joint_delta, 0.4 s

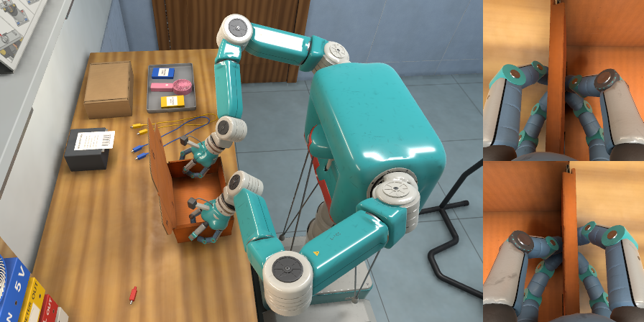R joints 107 34 -105 108 -126 65 64, 519 -59 31, 65 2 -76, -50 -74 -45, 11, tips 0 -7 118, 17 0 120, 0 18 119, -8 0 116. L joints 83 50 -82 120 -134 85 53, 501 164 26, 62 9 -78, 62 -66 42, 11, tips 0 7 118, 17 0 119, 0 -17 119, -9 0 116. Torso joints 376. Base. Camera 474 725 958, -11 -65 -75, -99 12 3

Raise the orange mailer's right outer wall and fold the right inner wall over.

R484490488490480494504489t500503499i493500497m500493498r503500500 L486496484498470491505489t500498499i494500498m500507497r501500500 T498 B500500500
